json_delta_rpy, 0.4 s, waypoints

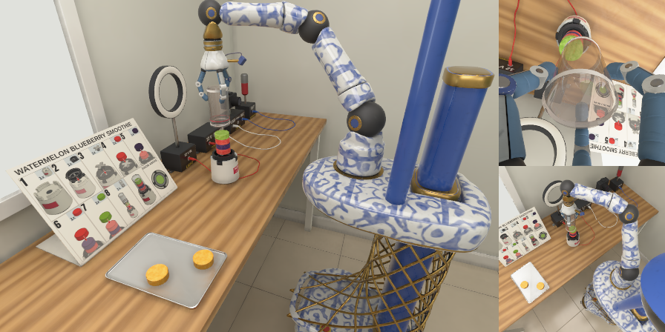R 535 95 337, 0 0 -100, 14 99 0, 63, tips 0 -41 146, 34 20 146, -33 19 146. Base. Camera 2 920 585, 40 -79 -47, -90 -44 -3

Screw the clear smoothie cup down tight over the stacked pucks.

{"arm": {"position": {"x": 12.2, "y": -21.9, "z": -21.9}, "rotation": {"roll": -0.2, "pitch": 0.2, "yaw": 6.7}, "grip": 0.34, "thumb": {"thumb_x": 0.0, "thumb_y": 30.7, "thumb_z": -10.9}, "index": {"index_x": -40.8, "index_y": -22.3, "index_z": -22.0}, "middle": {"middle_x": 40.7, "middle_y": -23.4, "middle_z": -22.7}}, "base": {"forward": 0.0, "left": 0.1, "turn_left": 0.0}}
